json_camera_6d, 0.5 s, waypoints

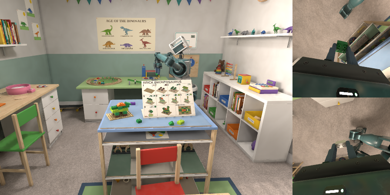R 169 -347 2546, -1 95 32, 100 -2 9, 30. L 132 -285 2062, 0 95 31, 48 27 -84, 30. Base. Camera 584, 0 -95 -31
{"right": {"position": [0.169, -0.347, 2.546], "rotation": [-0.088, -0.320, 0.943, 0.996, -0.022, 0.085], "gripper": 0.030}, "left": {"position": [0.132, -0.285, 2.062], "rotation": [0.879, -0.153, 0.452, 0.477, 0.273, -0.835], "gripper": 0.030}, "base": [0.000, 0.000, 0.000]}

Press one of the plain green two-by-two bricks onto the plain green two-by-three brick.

{"right": {"position": [0.169, -0.347, 2.547], "rotation": [-0.088, -0.320, 0.943, 0.996, -0.023, 0.085], "gripper": 0.000}, "left": {"position": [0.131, -0.285, 2.063], "rotation": [0.879, -0.153, 0.452, 0.477, 0.272, -0.836], "gripper": 0.000}, "base": [0.028, -0.012, 0.040]}
